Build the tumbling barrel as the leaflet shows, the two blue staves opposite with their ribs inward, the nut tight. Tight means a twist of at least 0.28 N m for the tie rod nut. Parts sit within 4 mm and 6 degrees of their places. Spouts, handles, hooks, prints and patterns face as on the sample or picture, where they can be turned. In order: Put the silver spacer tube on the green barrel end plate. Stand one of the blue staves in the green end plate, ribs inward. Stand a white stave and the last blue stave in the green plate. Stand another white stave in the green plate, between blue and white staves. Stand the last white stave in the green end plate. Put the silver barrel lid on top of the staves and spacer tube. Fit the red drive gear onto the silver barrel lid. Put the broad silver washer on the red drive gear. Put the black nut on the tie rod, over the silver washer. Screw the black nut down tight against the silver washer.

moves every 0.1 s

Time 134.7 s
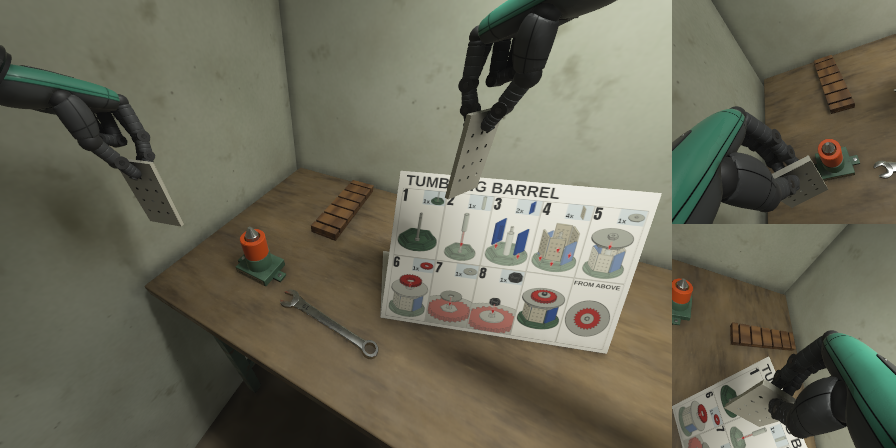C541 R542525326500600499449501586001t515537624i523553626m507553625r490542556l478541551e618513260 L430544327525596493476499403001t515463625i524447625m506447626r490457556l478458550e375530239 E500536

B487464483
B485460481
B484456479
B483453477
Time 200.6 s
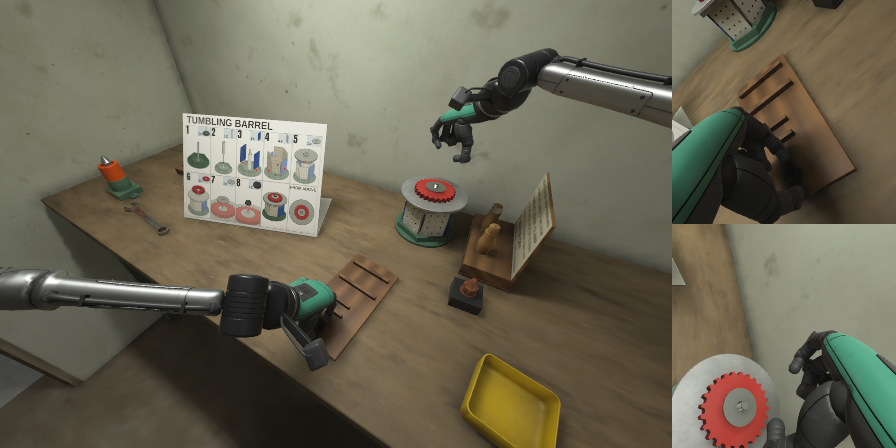C541 R563568389507599508465495594032t516514608i516579609m506543574r490540566l479539559e601524284 L491619309500600500438500421017t515475624i515431625m506456574r490460566l479461559e394546277 E500536

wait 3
L500501500
hold
hold
Lt500495500i500505500
hold
Lt500495500i500505500
Lt500494500i500505500
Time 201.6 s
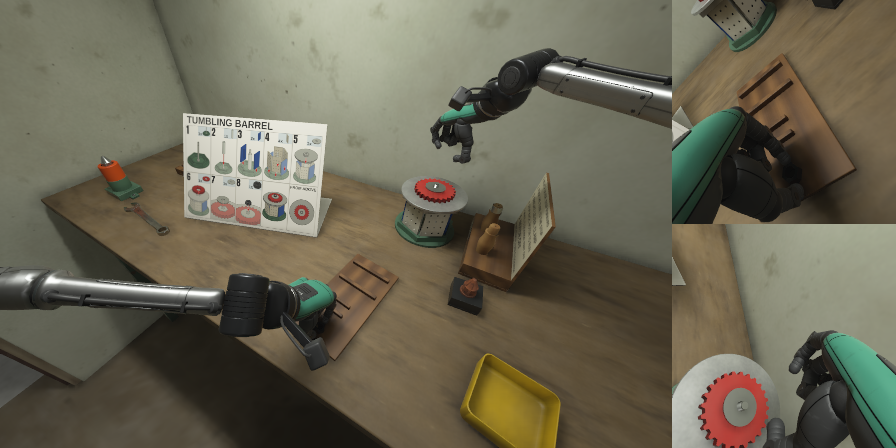C541 R563567389507599508465495594032t516514608i516579609m506543574r490540566l479539559e601524284 L491619309500600500438500421012t515473625i515436625m506456574r490460566l479461559e395546277 E500536

Lt500494500i500505500
Lt500494500i501505500
Lt500497499i500502499
Lt500493498i501506498m500500499r500499499l500500499
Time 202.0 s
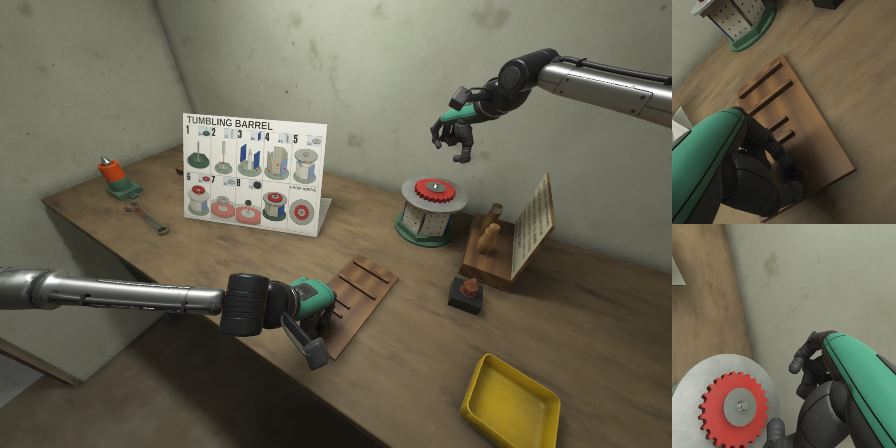C541 R563567389507599508465495594032t516514608i516579609m506543574r490540566l479539559e601524284 L491619309500600500438500421008t515470625i516439626m506456574r490460566l479461559e395546277 E500536

Lt501490497i501509497m500500497r500500497l501500497
hold
R500493500 L500493500t501490497m500500497r500500497l501499497e501493501
R500480500 L500478500m500500497r500500497l500500497
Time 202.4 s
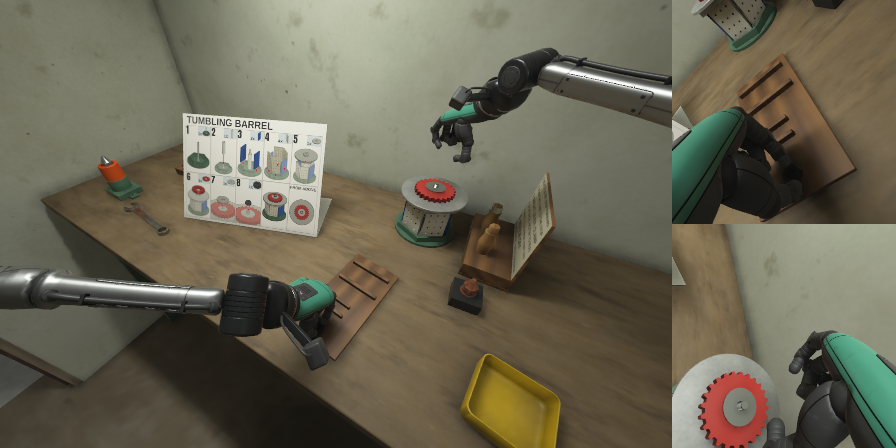C541 R563567389507599508465495594032t516514608i516579609m506543574r490540566l479539559e601523284 L491618309500600500438500421006t515469625i516440625m506456572r491460563l479461556e395545277 E500536

R500472500 L500467499m500500497
R499472499 L500466499m500500497r500500497l500500498
R499478499 L500475499500500501500
L500488500m500500497r500500497l500499498
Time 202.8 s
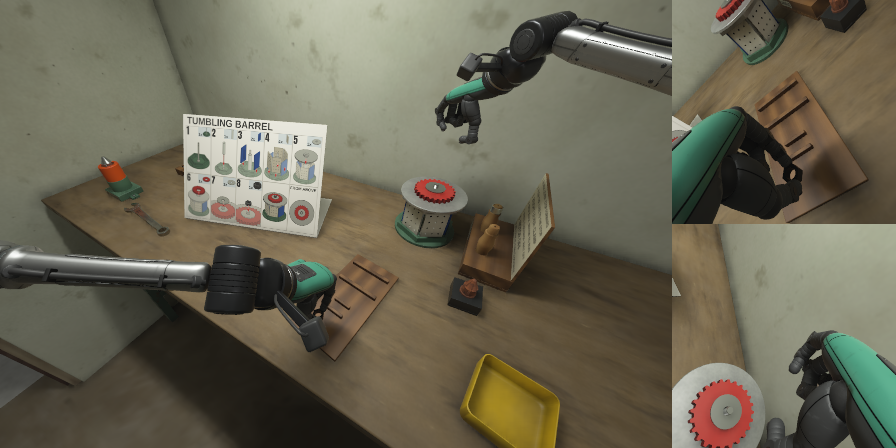C541 R563556389507599508465495593032t516514608i516580609m506543574r490540566l479539559e599520285 L491605309500600500439500421006t515469624i516440625m506456568r491460560l479461554e393539276 E500536

hold
Lm500500497r499499498
R500499500
Lm500500497l500499499 B501500497
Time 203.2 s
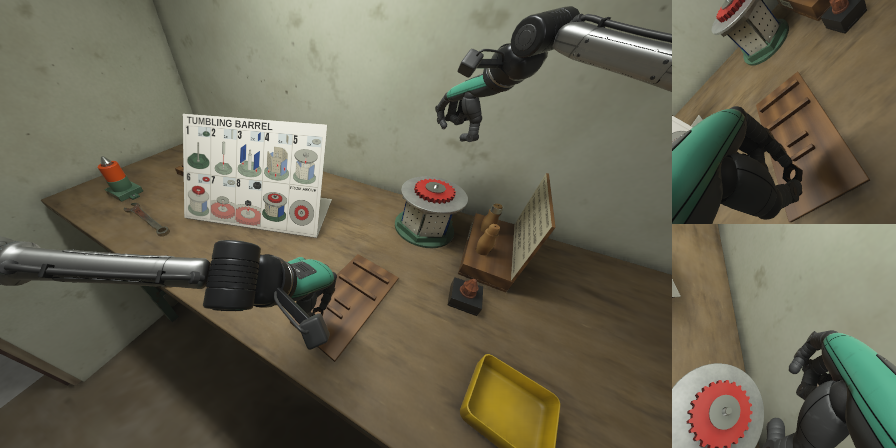C541 R563555389507599508465495594032t516514608i516579609m506543574r490540566l479539559e599520284 L491605309500600500439500421007t515469624i516440625m506456565r490459557l479460552e393538276 E500536

Lm500499498r500499499 B503499487
B505498472
B508497458
Lr500498499l500499500 B511497447
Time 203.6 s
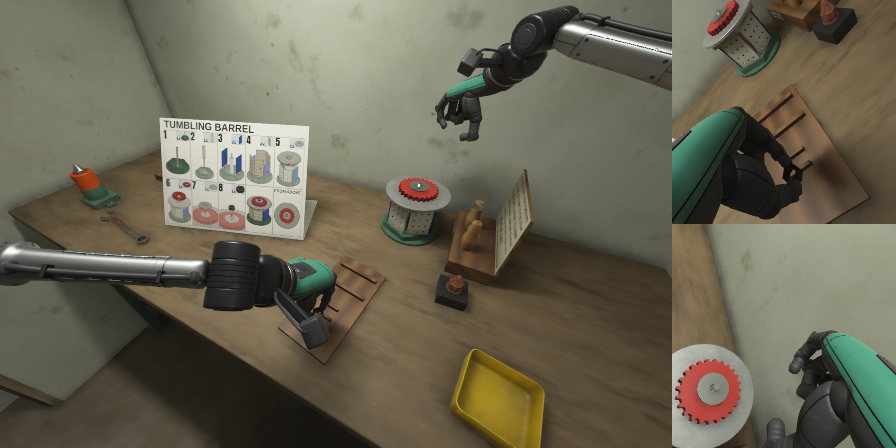C541 R563555389507599508465495594032t516514608i516580609m506543574r490540566l479539559e600520285 L491605309500600500438500421007t515469624i516440625m506455563r490459557l478459551e393539277 E500536

B513496438
B513495432
B514495428
B514495428
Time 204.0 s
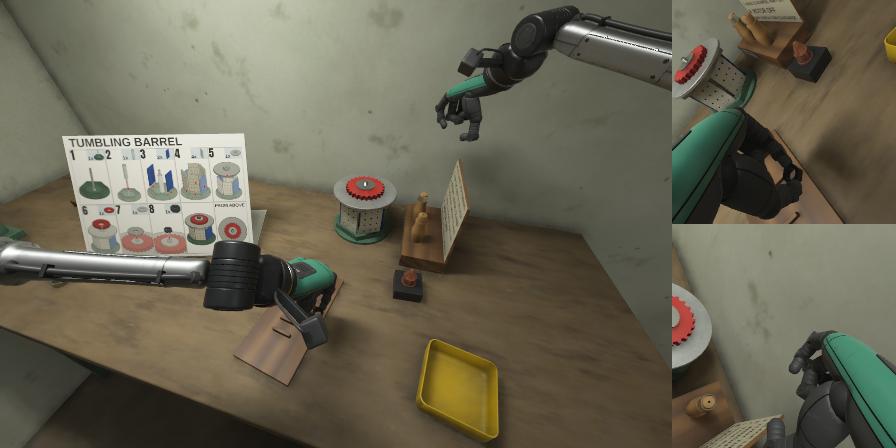C541 R563555389507599508465495594032t516514608i516580609m506543574r490540566l479539559e599520284 L491605309500600500438500421007t515469624i516440625m506455563r490457556l478458551e393539276 E500536

B513495431
B512496437
B511497446
R499499499 B509497457
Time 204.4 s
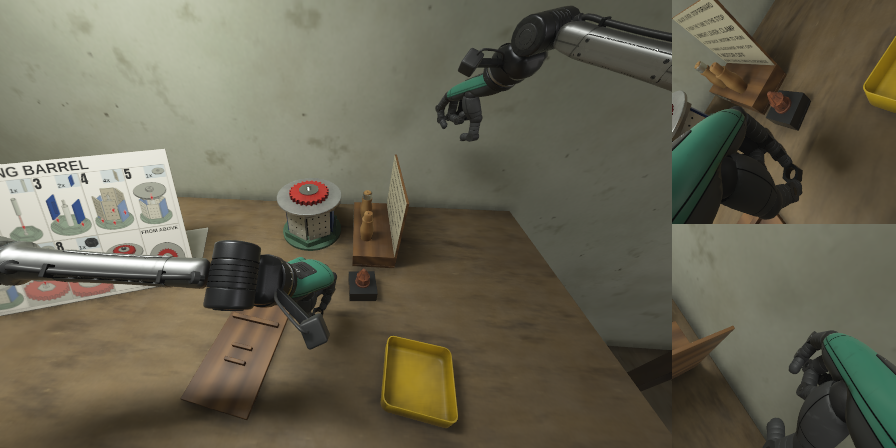C541 R563555389506599508465495594032t516514608i516580609m506543574r490540566l479539559e599520284 L491605309499600500438500421007t515469624i516440625m506455563r490457556l478458551e393538276 E500536

B506498471
B503499485
hold
hold
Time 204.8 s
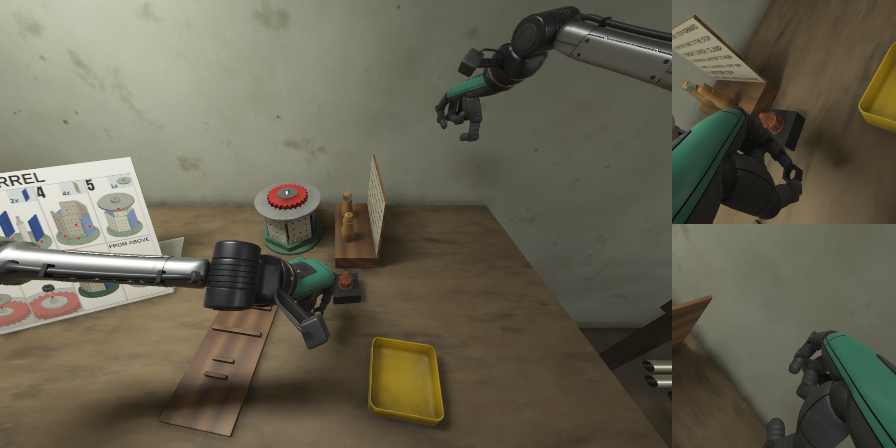C541 R563555389506599508465495593032t516514608i516580609m506543574r490540566l479539559e599520284 L491605309499600500438500421007t515469624i516440625m506455563r490457556l478458551e393538276 E500536

hold
hold
hold
L497495511500498500500
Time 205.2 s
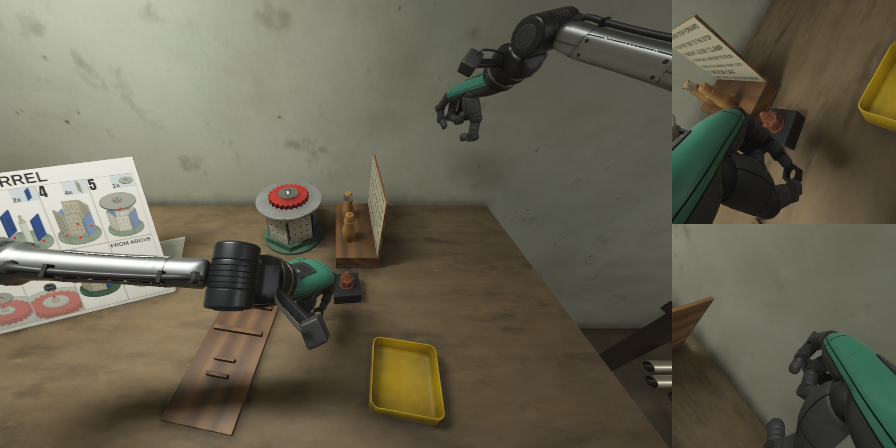C541 R563555389507599508465495594032t516514608i516580609m506543574r490540566l479539559e599520285 L491605309500600500438500421007t515469624i516440625m506455563r490457556l478458551e393539276 E500536

L493489522500495500500
L489483533500493500500
L487480539500492500500
L487479543500492499500e503488502
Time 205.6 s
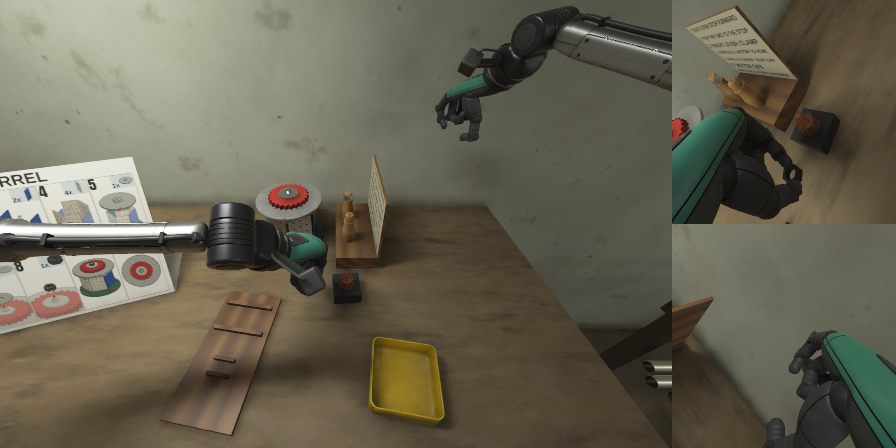C541 R563555389507599508465495594032t516514608i516580609m506543574r490540566l479539559e599520285 L486598322500600500446500416007t515469624i516440625m506455563r490457556l478458551e393536276 E500536

L487478545500491499500
L486477545500491500500
L486478544500491500500
L486478545501491499500
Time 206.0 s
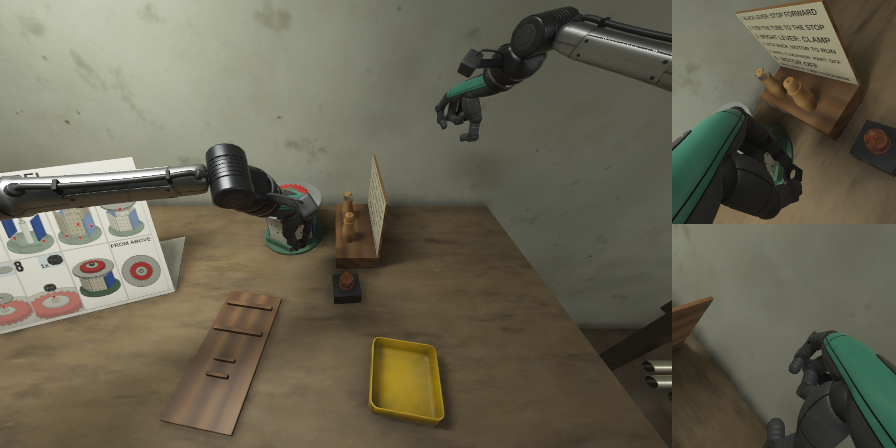C541 R563555389507599508465495594032t516514608i516580609m506543574r490540566l479539559e599520285 L480589342501600499458500409007t515469624i516440625m506455563r490457556l478458551e395532278 E500536

L486478545501491500500e511492509
L486478545500491500500e513490510
L486478544500491500500e515492511
L486478544501491499500e517494512
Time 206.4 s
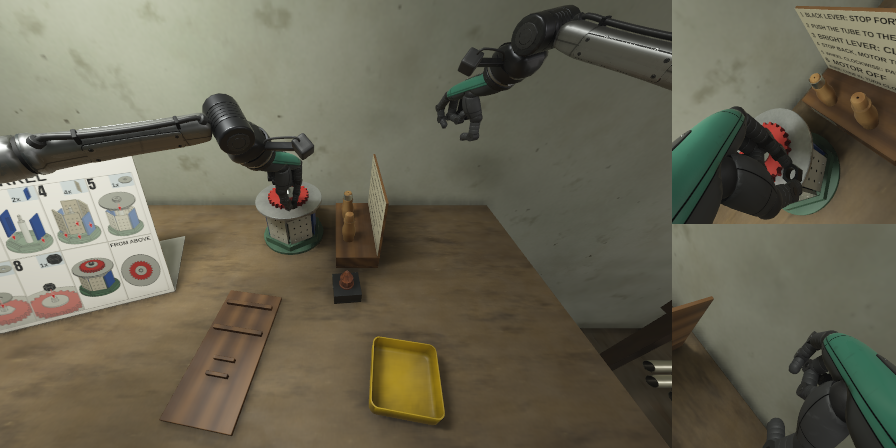C541 R563555389507599508465495594032t516514608i516580609m506543574r490540566l479539559e599520285 L474580359501600499469500405007t515469624i516440625m506455563r490457556l478458551e401528283 E500536

L487479543501491499500e519493512
L488489539501492500500
L490501532501493500500
L494513519500496500500
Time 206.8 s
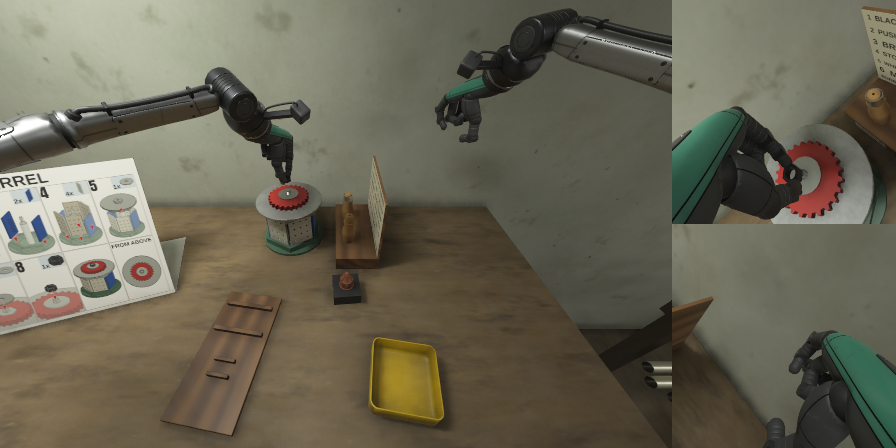C541 R563556389507599508465495594032t516514608i516580609m506543574r490540566l479539559e599520285 L468575379502600500482500402007t515469624i516440625m506455563r490457556l478458551e409528288 E500536

L498518507
L499513501
hold
hold
